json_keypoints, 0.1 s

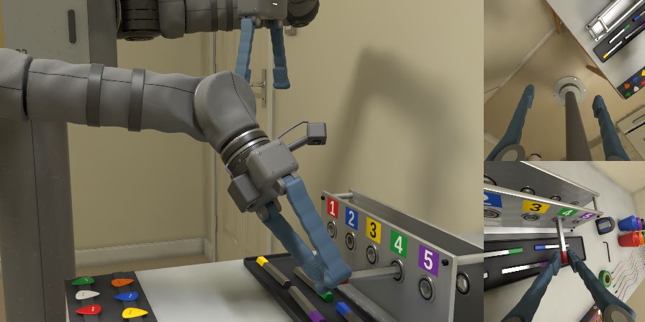R 758 44 71, 67 11 -73, 72 -32 61, 11. L 409 272 271, 0 0 -100, 24 -97 0, 124. Camera 1130 -425 313, -73 66 -18, 67 74 0
{"right": {"points": [677.7, 31.1, 159.4, 746.7, 49.5, 61.7, 769.4, 39.4, 81.0]}, "left": {"points": [409.4, 272.0, 390.5, 427.0, 202.0, 270.6, 391.9, 341.7, 270.4]}}

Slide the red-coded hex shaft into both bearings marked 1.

{"right": {"points": [662.3, 16.8, 159.7, 735.1, 33.4, 65.1, 749.9, 26.7, 77.6]}, "left": {"points": [409.4, 271.8, 390.6, 426.9, 202.0, 270.6, 391.9, 341.6, 270.6]}}
